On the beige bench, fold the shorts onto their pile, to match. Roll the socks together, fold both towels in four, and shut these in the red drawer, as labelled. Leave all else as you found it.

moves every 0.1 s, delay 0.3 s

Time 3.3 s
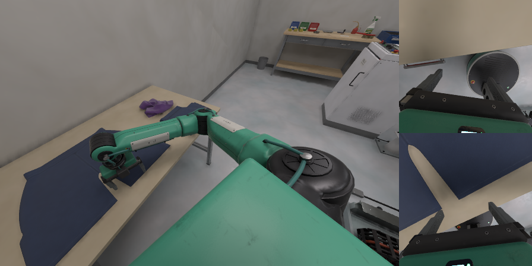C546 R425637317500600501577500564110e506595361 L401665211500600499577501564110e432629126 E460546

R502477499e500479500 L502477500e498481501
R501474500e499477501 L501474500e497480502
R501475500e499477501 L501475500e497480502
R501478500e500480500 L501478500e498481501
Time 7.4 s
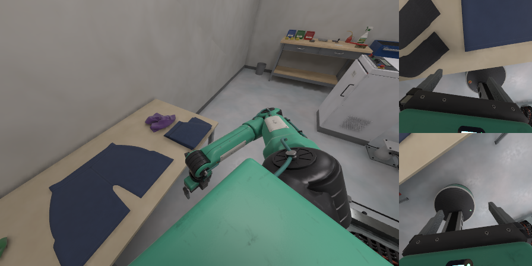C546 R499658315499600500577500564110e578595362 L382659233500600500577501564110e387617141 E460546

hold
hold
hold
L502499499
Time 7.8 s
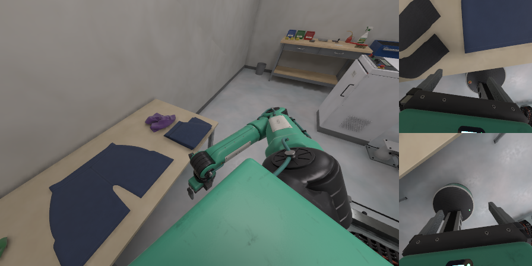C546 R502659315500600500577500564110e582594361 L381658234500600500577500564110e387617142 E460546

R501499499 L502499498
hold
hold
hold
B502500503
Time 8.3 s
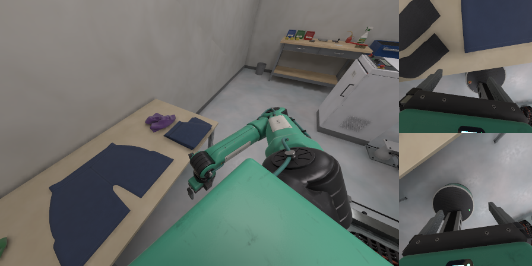C546 R502658315500600500577500564110e582594361 L381658233500600500577500564110e387617142 E460546

B510499513
B520497526
B530496539
B539496550
B546496560
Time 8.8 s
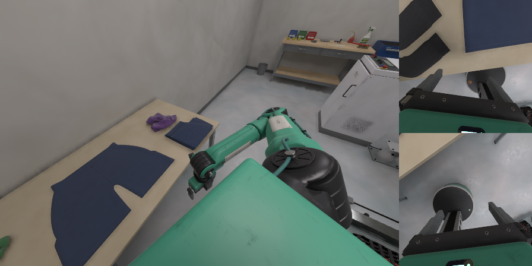C546 R501658315499600501577500564110e581594362 L381658234499600500577501564110e386617143 E460546

B551495566
B555495571
B557496574
B554496571
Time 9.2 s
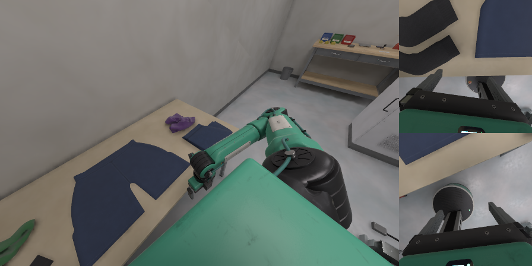C546 R501659315500600500577500564110e581594361 L381658233499600500577501564110e387617142 E460546

R501499498500500500500 B553495568
R501499498 B547496561
B540496553
B531497541
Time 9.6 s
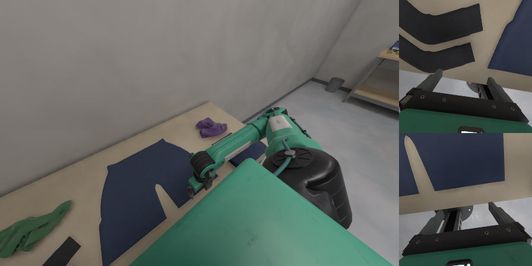C546 R502659315500600500577500564110e581594361 L381658233500600500577501564110e387617141 E460546

B522497529
B512498516
hold
hold
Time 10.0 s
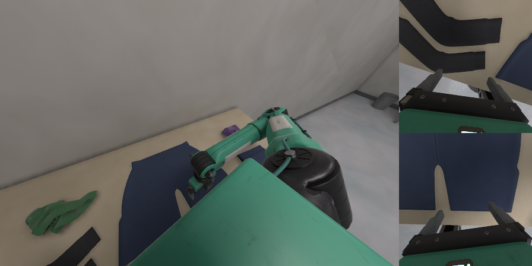C546 R502659314500600500577500564110e583594360 L382658233500600500577500564110e388617140 E460546

R501499499
hold
hold
E509504
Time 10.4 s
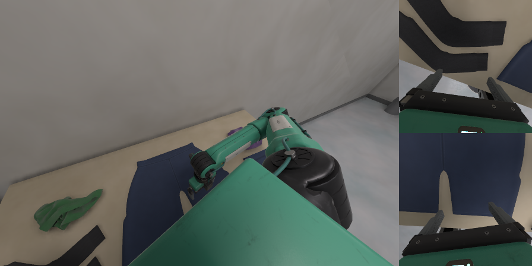C546 R502658314500600500577500564110e582594361 L381658233500600500577500564110e388617141 E460546

E533514
E564526
E589536
E595538
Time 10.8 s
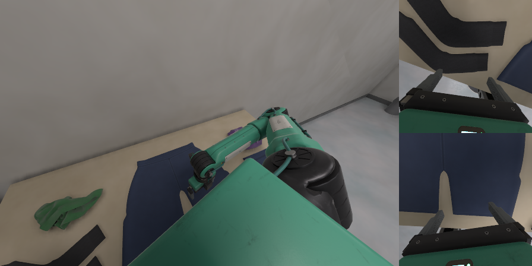C546 R502658315500600500577500564110e582594361 L381658233500600500577500564110e387617142 E460546

E579532
E549520
hold
hold
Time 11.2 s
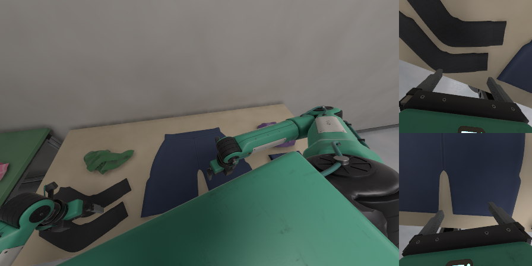C554 R528656311500600500593500536110e619592329 L388656273500600500593500536110e364615184 E479553

hold
hold
hold
hold
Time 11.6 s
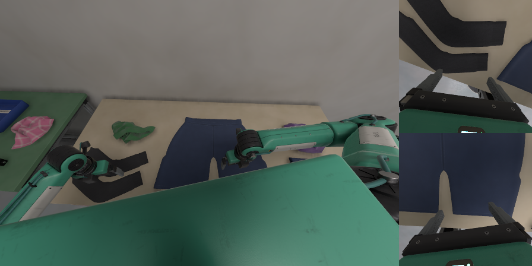C558 R541655306500600500598500520110e633591309 L396655292500600500598500520110e358614208 E488557

R494502508500501500497 L506501499500501500497
R487505519500502500491 L512504500500502500491
R481507530500502500500 L518507501500502500500
R476509537500503500494 L522509502500502500494
R474510539500503500500 L523509501500503500500
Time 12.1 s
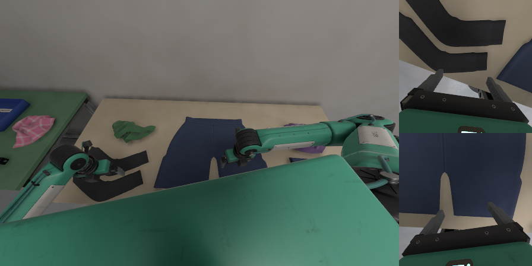C558 R539656309500600500598500519101e632591310 L398655292500600500598500518101e358614209 E489557

R474509541500503500494 L524509500500504500494
R474509540501503500500 L524509500501503500500
R474509539501503501494 L524509501501503500494
R474509540501503501500 L524509501500503499500
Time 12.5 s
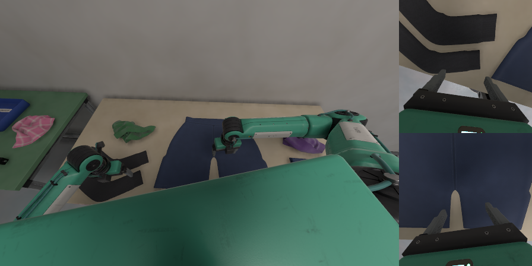C558 R529660325500600500599500515089e622596318 L407660293499600500599501514089e362620213 E489557

R475510540500504500494 L523510501500503499494
R474510540500504500500 L523510501500503500500
R474509540501503500494 L524509501500503500494
R474509540501503500500 L524509501500503500500
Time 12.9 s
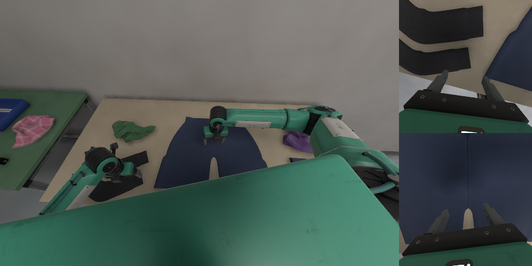C558 R517664343500600500600500510077e610599326 L417664293500600500600500510077e367627216 E489557

R474509540501503501494 L524509501500504500494
R474509540501503501500 L524509501500504500500
R474510540501503500494 L524509500501503500494
R474510540501503500500 L524509501501503500500
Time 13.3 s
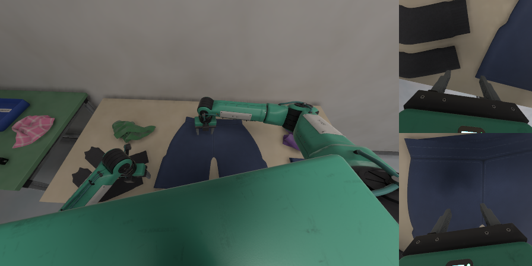C558 R505669361500600499600500504065e595601332 L428669294500600500600500505065e374633220 E489557

R474509540501503500494 L523509501500503499494
R474509540501504500500 L524509501500503499500
R476509538501503500500 L523509500500503500500
R481507530501502501500 L518507500500502500500
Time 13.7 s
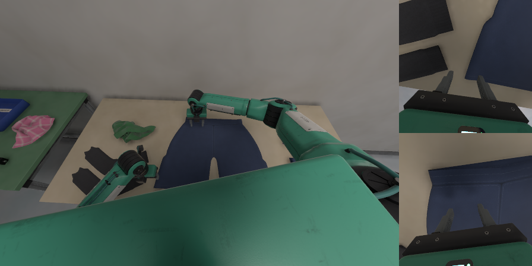C558 R494674379500600499600500500053e578602337 L438673295500600500600500499053e380638224 E489557

R487504520501502501500 L512504500500501500500
R494501510 L507502500500501500500
R499499502501500500497 L503500500500501500497
hold
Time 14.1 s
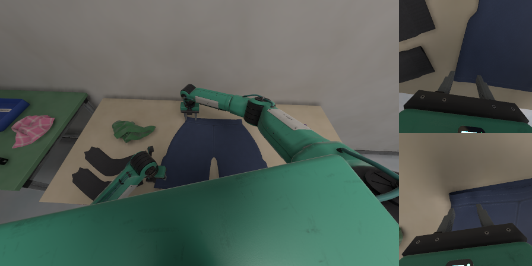C558 R484678394500600499600500495053e558601340 L447677295500600500600500496053e387642227 E489557

R501499500501500500500
hold
hold
hold
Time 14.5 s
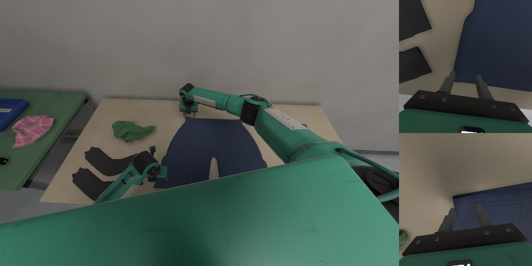C558 R483678396500600500600500495050e554600340 L448678295500600500600500495050e388643228 E489557

R502506499 L501506498501499500500
R503512499 L502513497
R503515498 L502515497
R503513498 L502514498
R502508498 L502508499
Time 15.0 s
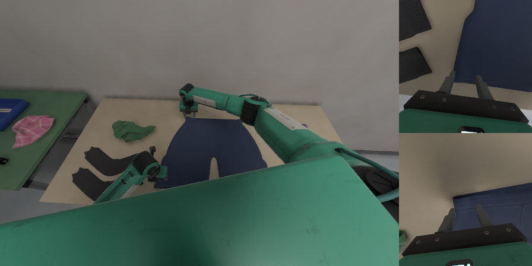C558 R483679396500600500600500495050e554601340 L448679295500600500600500495050e388643227 E489557

hold
R501499499
hold
hold
